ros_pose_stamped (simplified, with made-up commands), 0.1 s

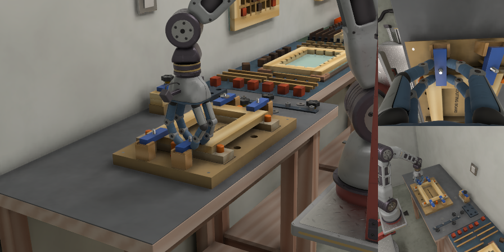R 660 202 52, -2 1 -100, 100 -1 -2, 22, tips 19 -19 146, 18 18 146, -18 18 147, -18 -19 147. Base. Camera -60 1215 531, 55 -77 -34, -82 -57 -5
pose: {position: {x: 0.6600, y: 0.2018, z: 0.0516}, orientation: {x: -0.710, y: -0.704, z: 0.005, w: 0.009}}
gripper: {position: 0.0218}
thumb: {thumb_x: 0.0185, thumb_y: -0.0194, thumb_z: 0.1465}
index: {index_x: 0.0184, index_y: 0.0184, index_z: 0.1464}
middle: {middle_x: -0.0184, middle_y: 0.0184, middle_z: 0.1467}
ring: {ring_x: -0.0184, ring_y: -0.0190, ring_z: 0.1469}
base: {forward: 0.0000, left: 0.0000, turn_left: 0.000}

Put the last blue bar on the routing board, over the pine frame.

pose: {position: {x: 0.6600, y: 0.2018, z: 0.0528}, orientation: {x: -0.710, y: -0.704, z: 0.005, w: 0.009}}
gripper: {position: 0.0205}
thumb: {thumb_x: 0.0185, thumb_y: -0.0187, thumb_z: 0.1459}
index: {index_x: 0.0184, index_y: 0.0179, index_z: 0.1459}
middle: {middle_x: -0.0184, middle_y: 0.0191, middle_z: 0.1459}
ring: {ring_x: -0.0184, ring_y: -0.0190, ring_z: 0.1460}
base: {forward: 0.0001, left: 0.0000, turn_left: 0.000}
